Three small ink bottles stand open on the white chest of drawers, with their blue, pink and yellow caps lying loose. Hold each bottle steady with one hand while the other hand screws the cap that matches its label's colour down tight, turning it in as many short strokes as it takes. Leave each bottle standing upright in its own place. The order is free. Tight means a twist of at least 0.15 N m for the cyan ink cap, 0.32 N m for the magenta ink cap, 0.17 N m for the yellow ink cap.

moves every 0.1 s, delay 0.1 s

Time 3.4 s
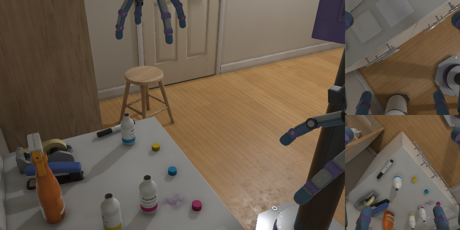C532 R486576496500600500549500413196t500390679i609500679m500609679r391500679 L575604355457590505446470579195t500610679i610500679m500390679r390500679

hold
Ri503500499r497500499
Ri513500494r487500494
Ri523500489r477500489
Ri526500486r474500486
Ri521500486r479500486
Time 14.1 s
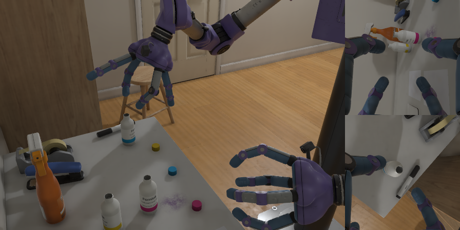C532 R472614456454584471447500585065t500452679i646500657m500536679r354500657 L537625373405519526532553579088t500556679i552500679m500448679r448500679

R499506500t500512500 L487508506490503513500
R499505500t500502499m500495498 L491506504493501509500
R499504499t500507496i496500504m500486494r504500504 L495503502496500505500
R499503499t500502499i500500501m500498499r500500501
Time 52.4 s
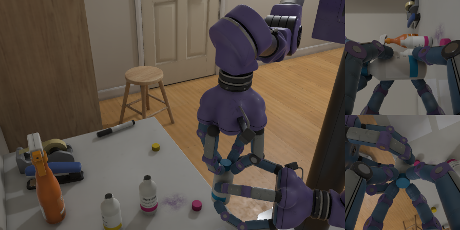C532 R531610377499600500420500560025t500478677i522499677m499522677r479499678 L531628377404503528522570567054t500537678i536501678m498463678r462499678

R500500500500451500500 Lt498479490
R500500500501451500500 Lt498479490
R500500500501451500500 Lt498479490
R500500500500451500500 Lt498479490
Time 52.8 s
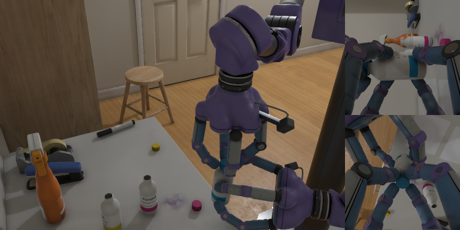C532 R531610377499600500400499500024t500478677i522499677m499522678r479499678 L531628377404503528522570567054t500537678i536501678m498463678r462499678

R500500500500451500500 Lt498479490
R500501500500451500500 Lt498479490
R500501500501451500500 Lt498479490
R500500500501451500500 Lt498479490
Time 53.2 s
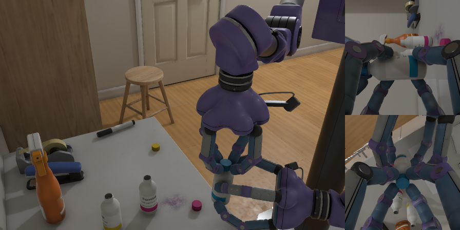C532 R531610377499600500432499427024t500478677i522499677m499522677r478499678 L531628376404503528522570567054t500537678i536501678m498463678r462499678

R500500500500451500500 Lt498479490
R500500500500451500500 Lt498480490
R500500500500451500500 Lt498480490
R500500500500451500500 Lt498479490i475483487
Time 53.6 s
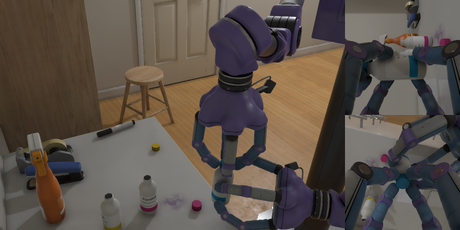C532 R531610377500600500498500400024t500478677i522499677m499522677r478499678 L531628377404503528522570567054t500537678i536501678m498463678r462499678

R500500500500451500500 Lt498479490
R500500500501452500500 Lt498479490
R500500500501452500500 Lt498480490
R500500500500451500500 Lt498480490
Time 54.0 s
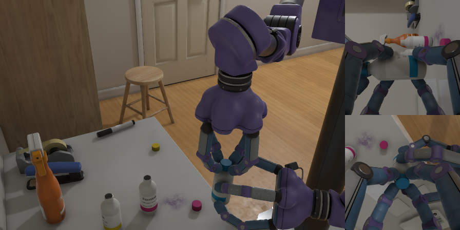C532 R531610377500600500565500424024t500478677i522499677m499522677r478499678 L531628376404503528522571567054t500537678i536501677m498463678r462499678

R500500500500451500500 Lt498480490
R501500500500451500500 Lt498479490
R501500500500451500500r500501499 Lt498480490
R500500500500451500500 Lt498480490
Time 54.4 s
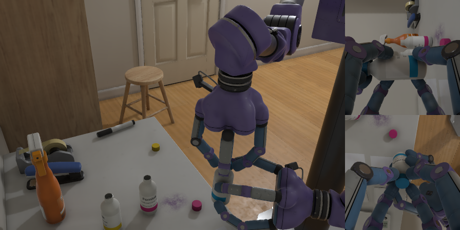C532 R531610377500600500599500486024t500478677i522499677m499522677r478499678 L531628377404503528522571567054t500537678i536501677m498463678r462499678

R500501500500451500500 Lt498480490
R500500500500451500500 Lt498480490
R500500500500451500500 Lt498480490
R500500500499452500500 Lt498480490
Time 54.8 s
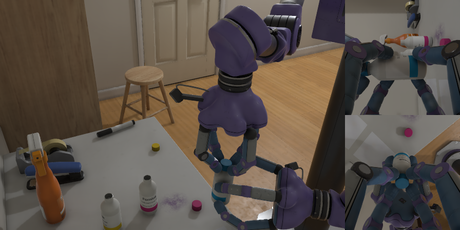C532 R531610377500600500588500548025t500478677i522499677m499522677r478500677 L531628377404503528522571567054t500537678i536501677m498463678r462499678

R500500500499466500500 Lt498480490
R500500500500485500500 Lt498480490
Lt498480490
Lt498480490
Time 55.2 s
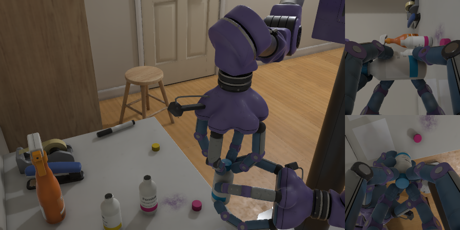C532 R531610377500600500554500584025t500478677i522499677m499522677r478500677 L531628377404503528522571567054t500537678i536501677m498463678r462499678

Rt500497501i501501501m501500501r498500502 Lt498480490
Ri498501501m501498501r501500502 Lt498480490
Lt498480490
Ri496500501m500496501r504500501 Lt498480490
Rt500502499i497500498m500497498r503500498 Lt498480490
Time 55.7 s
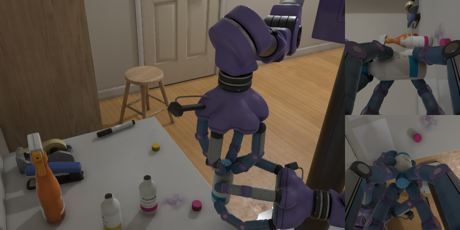C532 R531610377500600500555500584026t500476678i521500679m500521679r479500679 L531628376404503528522571567054t500537678i536501677m498463678r462499678

Rt500509496i488500493m500488493r512500493 Lt498480490
Rt500515492i479500486m500479486r521500486 Lt498480490
Rt500516491i475500484m500476484r525500484 Lt498480491
Rt500513493i478500487m500479487r521500487 Lt498480491
R500499500500514500500r521501487 Lt498480491
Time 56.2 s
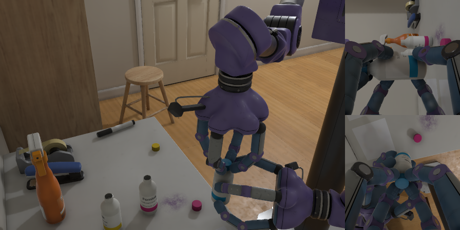C532 R531610377500600500555500584019t500479677i519500677m500518677r481500677 L531628376404503528522570567054t500537678i536501677m498463678r462499678

R500500500500534500500t500513493i478500487r522501487 Lt498480490
R500500500500546500500t500514492i476501485m499477486r523500485 Lt498480490
R500499500500549500500t500515491i475501484m499476485r524500484 Lt498480491
R500499500500549500500r524500485 Lt498480491
